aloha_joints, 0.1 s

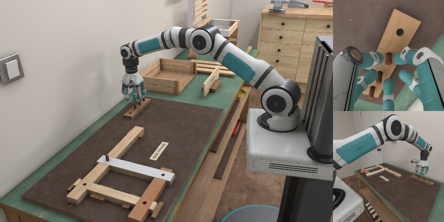R joints 21 54 56 0 70 20, 719 -248 85, 0 0 -100, 76 -65 0, 36, tips 0 -26 147, 25 -8 146, 15 21 146, -15 21 146, -24 -8 147. Torso joints 577. Base. Camera 227 1034 743, 22 -85 -47, -97 -23 -3
[0.360, 0.948, 0.969, 0.000, 1.224, 0.348, 0.23, 0.000, -0.026, 0.147, 0.025, -0.008, 0.146, 0.015, 0.021, 0.146, -0.015, 0.021, 0.146, -0.024, -0.008, 0.147, 0.577, 0.000, 0.000, 0.000]

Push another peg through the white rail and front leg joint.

[0.359, 0.946, 0.973, -0.001, 1.220, 0.349, 0.22, 0.000, -0.025, 0.147, 0.024, -0.008, 0.146, 0.015, 0.021, 0.147, -0.015, 0.021, 0.146, -0.025, -0.008, 0.147, 0.577, 0.000, 0.000, 0.000]
